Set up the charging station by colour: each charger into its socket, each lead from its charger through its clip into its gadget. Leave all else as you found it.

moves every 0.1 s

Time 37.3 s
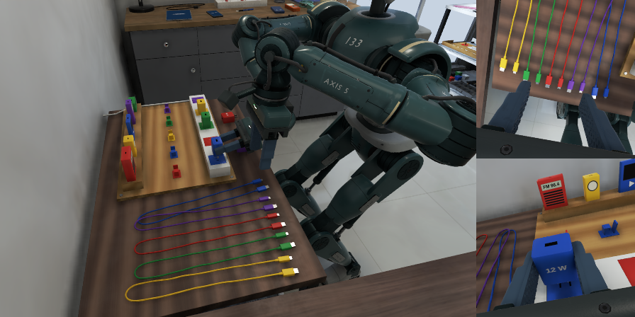C538 R484635432407526475474499596038e508573498 L513599375491600498474500597056e584567351

R499508501e496514506
R499507501e497513505
R500507500
R501508500501500499500
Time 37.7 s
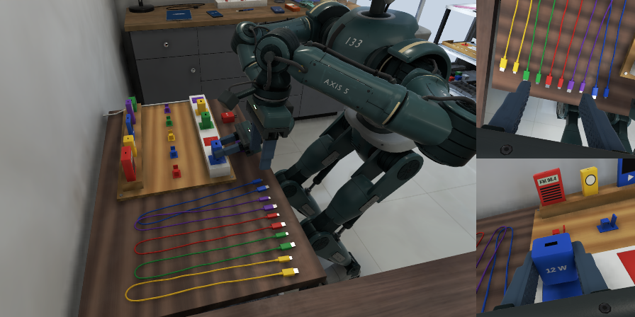C538 R484638433407526475474501597038e507578500 L513599375491600498474500597056e584567351

hold
hold
hold
R501508500
R501511500501500498500
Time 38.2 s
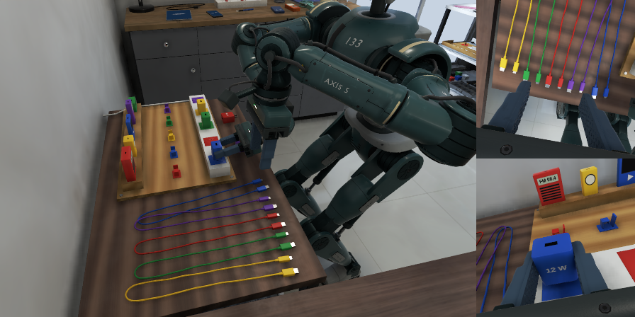C538 R484639433407526476475500597038e507579500 L513599375491600498474500597056e584567351

R501513500
R501513500e499513503
R501516500501500496500e498516505
R500518500e497515508
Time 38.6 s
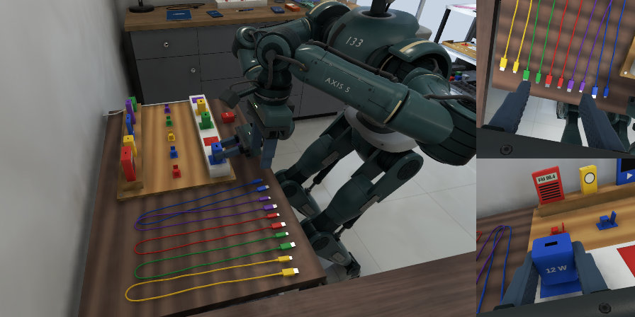C538 R484640433406525476475500597038e507582500 L513599375491600498474500597056e584567351

R500518500502499494500
hold
hold
hold
